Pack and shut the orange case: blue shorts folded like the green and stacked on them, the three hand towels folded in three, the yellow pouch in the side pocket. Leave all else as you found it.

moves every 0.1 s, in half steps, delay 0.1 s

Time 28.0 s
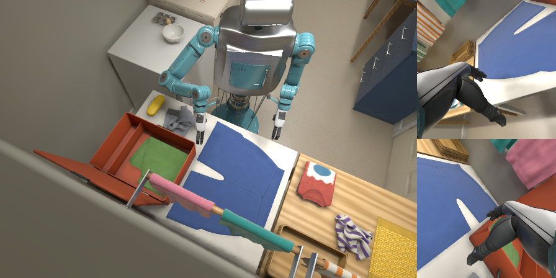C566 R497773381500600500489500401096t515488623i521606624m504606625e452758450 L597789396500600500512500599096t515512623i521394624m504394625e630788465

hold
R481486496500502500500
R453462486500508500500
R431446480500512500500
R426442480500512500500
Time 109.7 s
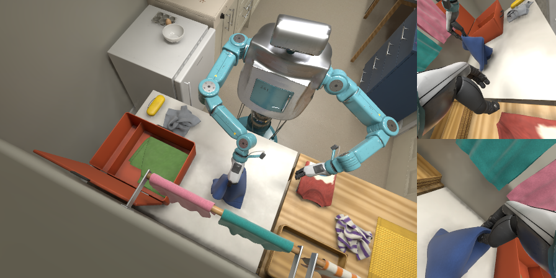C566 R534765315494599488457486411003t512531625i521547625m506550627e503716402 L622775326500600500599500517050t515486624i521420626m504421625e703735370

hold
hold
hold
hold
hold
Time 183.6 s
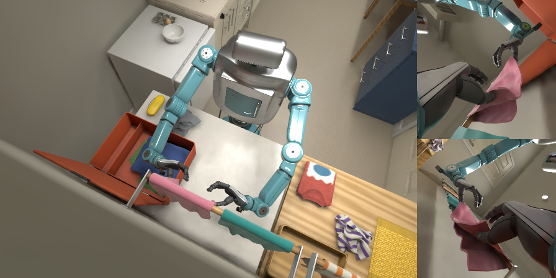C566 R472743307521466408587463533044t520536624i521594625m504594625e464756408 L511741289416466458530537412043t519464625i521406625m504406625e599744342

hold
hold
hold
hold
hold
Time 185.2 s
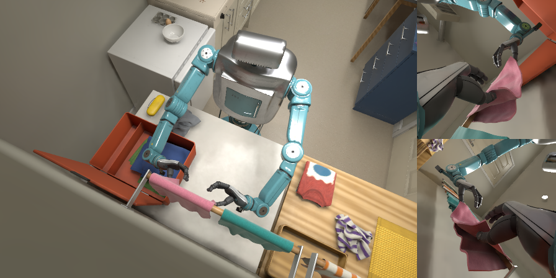C566 R472743307521466408587463533044t520536624i521594625m504594625e464756408 L511741289416466458530537412043t519464625i521406625m504406625e599744342

hold
hold
hold
hold
Rt496497500i500498500m500499500 Lt496501499i500502500m500501500
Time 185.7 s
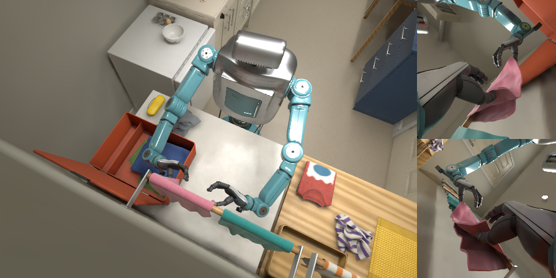C566 R472743307521466408587463533044t520536624i521594625m504594625e464756408 L511741289416466458530537412043t519464625i521406625m504406625e599744342

Rt496500500i500494500m500495500 Lt496497499i500506500m500505500
hold
Rt498501500i500494500m500495500 Lt499499500i500506500m500505500
Rt499501500i500494500m500495500 Lt500499500i500506500m500505500
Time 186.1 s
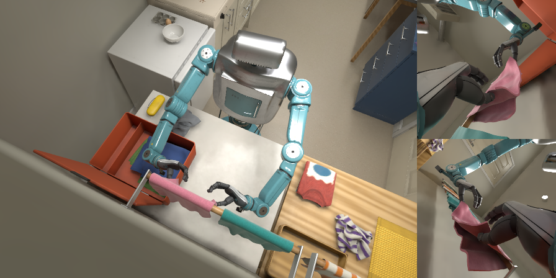C566 R472743307521466408587463533039t516535624i521588625m504590625e464756408 L511741289416466458530537412035t515461624i521412625m504410625e599744342

Ri500494500m500495500 Li500506500m500505500
Rt500501500i500495500m500495500 Li500506500m500505500
Rt500501500i500495500m500495500 Li500505500m500505500
Rt500502500i500495500m500495500 Lt500499500i500505500m500505500
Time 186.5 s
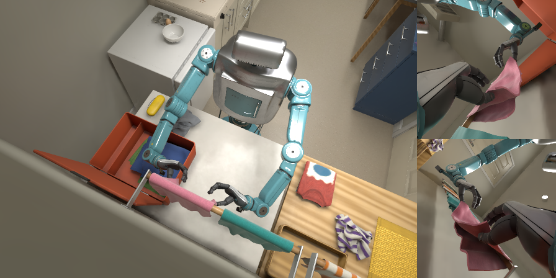C566 R472743307521466408587463533032t515536624i521581625m504584625e464756408 L511741289416466458530537412029t516461624i521419625m504416625e599744342

Ri500495500m500495500 Li500505500m500505500
Rt500502500i500495500m500495500 Lt500503500i500505500m500505500
Rt500502500i500495500m500495500 Li500505500m500505500
Rt500502500i500495500m500495500 Li500505500m500505500
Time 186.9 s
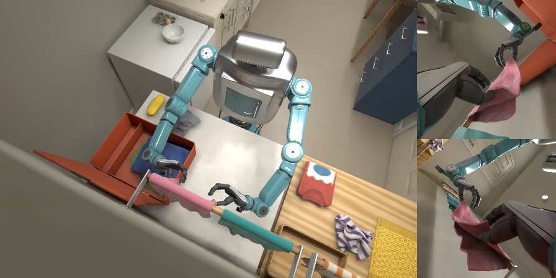C566 R472743307521466408587463533024t515538624i521575625m504578625e464756408 L511741289416466458530537412024t515463624i521425625m504422625e599744342

Rt500502500i500495500m500495500 Lt500503500i500505500m500505500
Rt500503500i500495500m500495500 Lt500503500i500504500m500505500
Ri500495500m500495500 Li500504500m500505500
Rt500503500i500495500m500495500 Lt500503500i500504500m500505500
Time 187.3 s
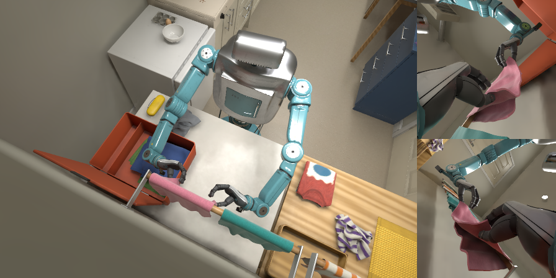C566 R472743307521466408587463533015t515541624i521569625m504571625e464756408 L511741289416466458530537412021t515466624i521430625m504429625e599744342

Rt500505500i500495500m500495500 Li500504500m500505500
Ri500495500m500495500 Lt500502500i500504500m500505500
Rt500504500i500495500m500495500 Lt500502500i500504500m500505500
Ri500495500m500495500 Li500505500m500505500
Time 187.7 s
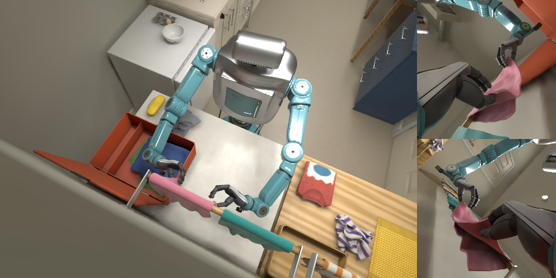C566 R472743307521466408587463533004t516545625i521563625m504565625e464756408 L511741289416466458530537412018t515468624i521435625m504435625e599744342

Rt500502500i500495500m500495500 Lt500502500i500505500m500505500
Ri500494500m500495500 Li500505500m500505500
Ri500493500m500495500 Li500505500m500505500
Ri500492499m500495500 Lt500501500i500505500m500505500
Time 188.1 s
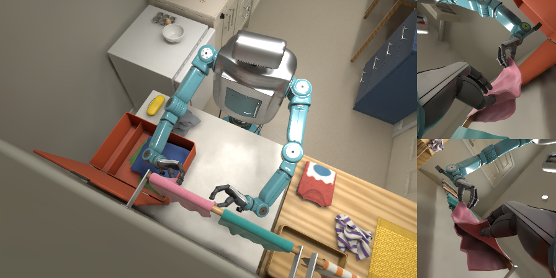C566 R472743307521466408587462533002t515544625i521560627m504560626e464756408 L511741289416466458530537412014t515470624i521441625m505441625e599744342

Ri500491499m500494500 Li500505500m500505500
Ri500496499m500494500 Li500505500m500505500
Rm500494499 Li500505500m500505500
Rm500493499 Li500506500m500505500
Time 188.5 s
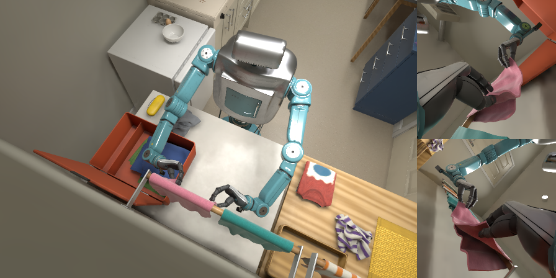C566 R472743307521466408587463533000t515541626i522558627m504555626e464756408 L511741289416466458530537412009t515471624i521447626m505447625e599744342

Rm500493499 Li500506499m500505500
Rm500493499 Li500505499m500505500
Rt500514496i499491497m500495497 Lt501492498i499505498m500502498
Rt502526491i498484494m501492495 Lt502480494i499511495m500505496
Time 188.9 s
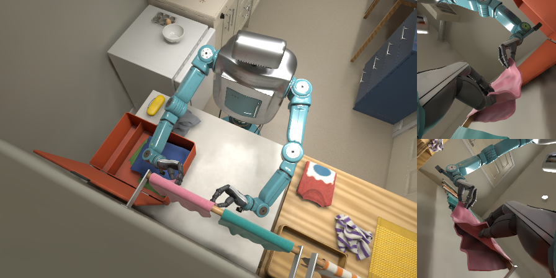C566 R472743307521466408587463533000t515540626i521557626m504553627e464756408 L511741289416466458530537412002t515470624i521453625m505452625e599744342

Rt504536484i498477490m501489493 Lt503471489i498517492m500508495
Rt504537483m501487493 Lt503472489i498518491
Lt503473489i496518491m501507497
Lt504472489i497519490m502508497
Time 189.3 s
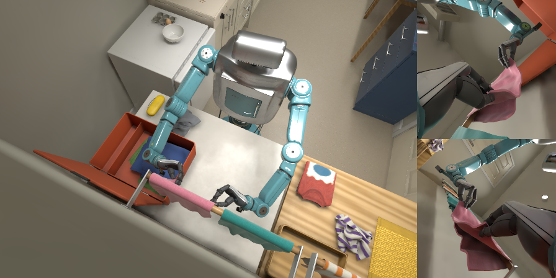C566 R472743307521466408587463533000t515543626i521556626m504554627e464756408 L511741289416466458530537412000t514465623i521453625m503455623e599744342

Ri499477489
Lm501509496
Lt504472488m501509495
Lt504471488
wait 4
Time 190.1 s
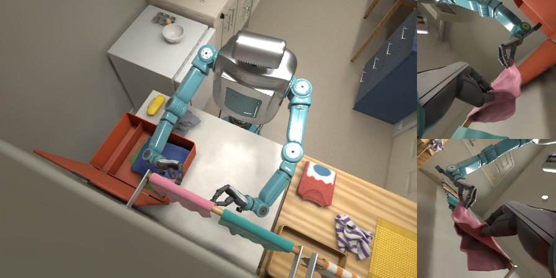C566 R472743307521466408587463533000t514543626i520556626m504554627e464756408 L511741289416466458530537412000t515463624i522452625m505455625e599744342

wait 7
R503490508508502494500 L506490508510500498500
R508478521517502488500 L512480519518498495500
R511470532522502485500 L518472528525498493500
R513466536524502484500 L519470532529498492500
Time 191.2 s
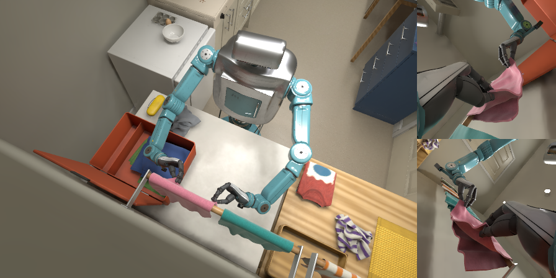C566 R473739311517474405584454528000t514543626i520556626m504553627e457763418 L513738292416474453532546417000t515463624i522452625m505455625e611741340

R513468536525502482500 L519470532529498492500
R513468536525502482500 L520468535529498492500
R513466536525502482500 L518468533529498492500
R513464536525502482500 L519468532529498492500
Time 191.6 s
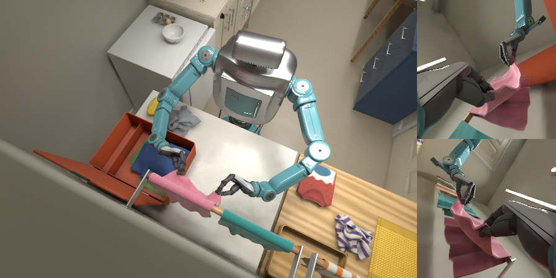C566 R475733318513490401578439516000t514543626i520556626m504553627e448765430 L517732298416490447537561430000t515463624i522452625m505455625e627736340

R511466535525502482500 L519470532529498492500
R511464535523502481500 L519468532531498493500
R512466534523502481500 L518470531531500493500
R512464534525502482500 L518468531529498492500
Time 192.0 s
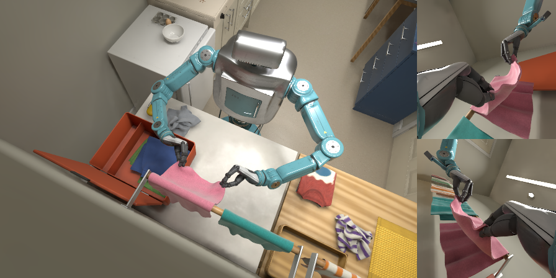C566 R478726325511506401569428503000t514543626i519556626m504553627e441760438 L521726305416506445542572445000t515463624i522452625m505455625e637732343

R512464534525502482500 L517466529531498490500
R512460534526502481500 L517462529532498492500
R512460531526502481500 L516460526531498493500
R509462528524502484500 L515464528528498493500
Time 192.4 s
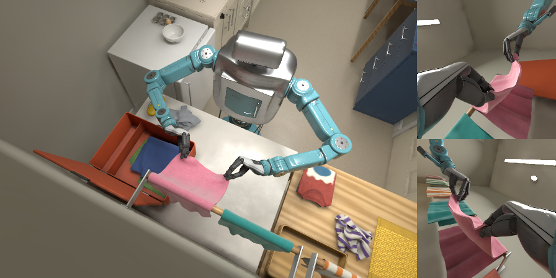C566 R480719332511523403558420487000t514543626i519556626m504554627e433746444 L524719311418524447547580463000t515463624i522452625m505455625e644731346

R509464528524502484500 L514464529527498492500
R509462528525502482500 L512462531529498492500
R510458531528502482500 L515458528532498492500
R512458531528502482500 L516460526532498492500
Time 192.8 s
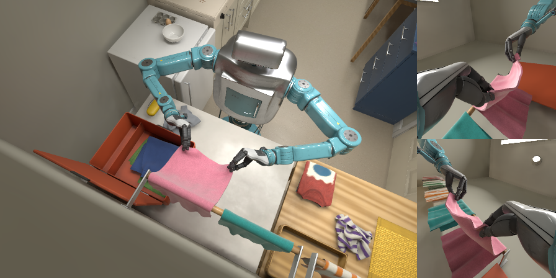C566 R482712338514539409548417472000t514543625i519556626m504554627e430728450 L527712317421538453552583480000t515464624i522452625m505455625e648717349

R512458531528504482500 L516460526532496492500
R512460531526504481500 L516460526534496490500
R510458531526502481500 L517458529534496490500
R512458531528502482500 L517458529534496490500
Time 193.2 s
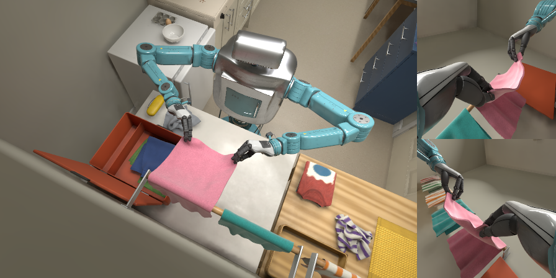C566 R485705345518553417535418455000t514543625i519556626m504554627e431711456 L531705323425553462558582501000t515463624i522452625m505455625e651698357

R512458531528502482500 L516458526531496490500
R512460531528502482500 L516458526531496490500
R508462527524504484500e531428534 L514462524529498492500
R505472518515504490500 L509474517518498495500
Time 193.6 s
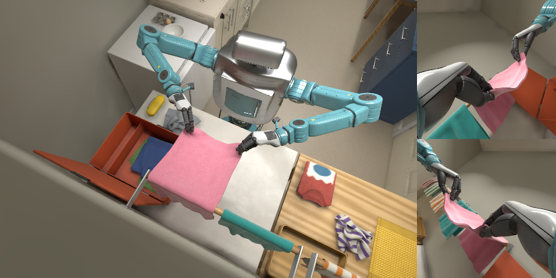C566 R487697351524565428525424440000t514543625i519556626m504554627e437693464 L534697329429565473562576520000t515463624i522452625m505455625e651682369

hold
hold
hold
hold
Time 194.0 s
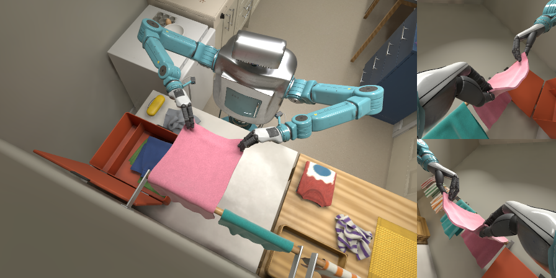C566 R487696352525567430523426437000t514543625i519556626m504554627e438691465 L535696330430567475563575522000t515463624i522452625m505455625e651680371

hold
hold
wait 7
R500496500 L500496500
R501486501e487516491 L501484501e500488503
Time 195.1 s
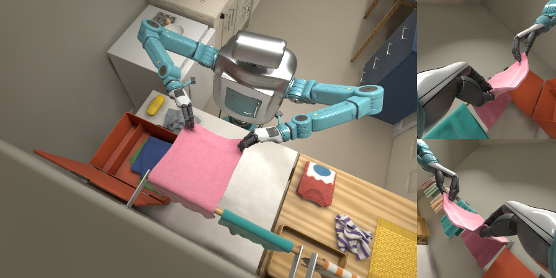C566 R488696352525567430523426437000t514543625i519556626m504554627e438691465 L535696330430567475563575522000t515463624i522452625m505455625e651680371

R502470504e480522484 L502468504e502474504
R499454504e481516482 L502454504e502460507
R500444503e489504479 L502444504e498450511
R500450500e492496482 L501448501e497452509
